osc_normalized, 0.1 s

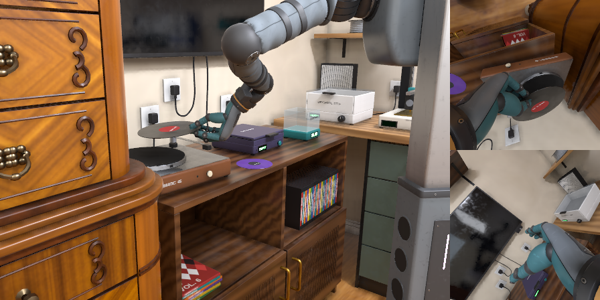R 512 -111 1180, 19 98 -2, 98 -19 1, 96, tips 15 -12 123, 21 106 124, 4 106 125, -13 107 122, -28 104 102. L 235 506 917, 34 93 -13, 4 12 99, 0, tips 15 -39 124, 22 -50 126, 3 -50 125, -12 -49 122, -27 -49 110. Camera -871 538 1140, 96 -10 -25, -10 -99 0

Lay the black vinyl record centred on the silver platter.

[0.000, 0.000, 0.000, 0.000, 0.000, 0.000, -1.00, 0.000, 0.000, 0.000, 0.000, 0.000, 0.000, 0.000, 0.000, 0.000, 0.000, 0.000, 0.000, 0.000, 0.000, 0.000, 0.034, 0.112, -0.029, -0.037, 0.016, 0.009, 1.00, 0.000, 0.000, 0.000, 0.000, 0.000, 0.000, 0.000, 0.000, 0.000, 0.000, 0.000, 0.000, 0.000, 0.000, 0.000]
